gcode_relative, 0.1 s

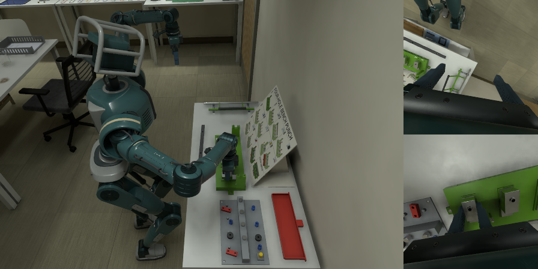R 437 -248 49, 0 0 -100, 21 98 0, 26. L 304 321 356, 0 0 -100, 0 100 0, 110. Base. Camera 217 -1004 1007, 11 73 -67, 98 -19 -4

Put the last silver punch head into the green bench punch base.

T1 G91 G1 X0.0 Y0.0 Z0.0 A0.0 B0.0 C0.0 S41.1
